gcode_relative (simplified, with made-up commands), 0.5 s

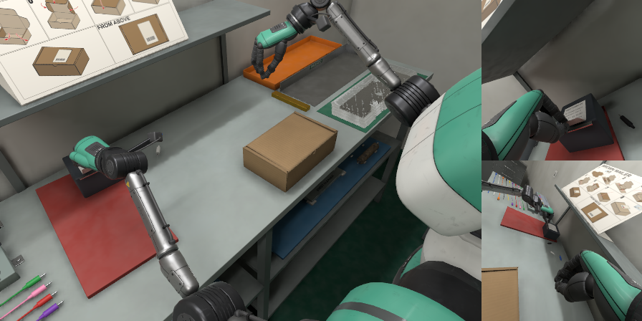R 679 -201 1043, 10 14 -99, 58 80 17, 0, tips 15 42 124, 21 52 125, 4 50 125, -13 51 121, -27 53 109. L 834 253 915, 53 5 -85, -83 -16 -53, 0, tips 15 -38 124, 17 -48 125, 6 -44 64, -10 -41 57, -22 -40 52. Base. Camera 121 400 1470, 55 -49 -67, -69 -72 -3

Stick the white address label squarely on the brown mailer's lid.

T1 G91 G1 X0.0 Y0.0 Z0.0 A0.0 B0.0 C0.0 S0.1
T2 G91 G1 X26.6 Y-1.7 Z30.3 A0.5 B8.7 C0.1 S0.4
T2 M100 (thumb) 0.4 -0.9 0.2
T2 M100 (middle) 0.0 -1.0 -0.8
T2 M100 (ring) -0.9 -1.6 -1.4
